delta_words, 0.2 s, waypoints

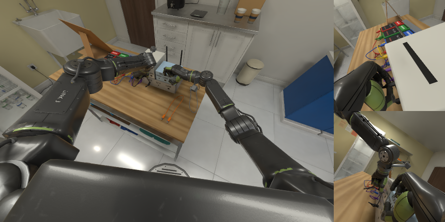R -2 449 521, -69 69 21, -59 -71 38, 17, tips 17 24 106, 17 69 108, 7 44 74, -10 40 66, -21 39 59. L -156 514 612, 15 95 28, 94 -5 -34, 0, tips 17 -35 106, 19 -54 108, 7 -45 63, -10 -43 56, -22 -42 51. Base. Head 7 57. Camera 605, 0 84 55, 100 0 0

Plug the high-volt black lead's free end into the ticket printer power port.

R away 1 open 1t500499500i500500500m500500500r500500500l500500500 L right 1 away 1 tipaway 0t503479487i504519487m500500501r500501501l500500500 B500500500
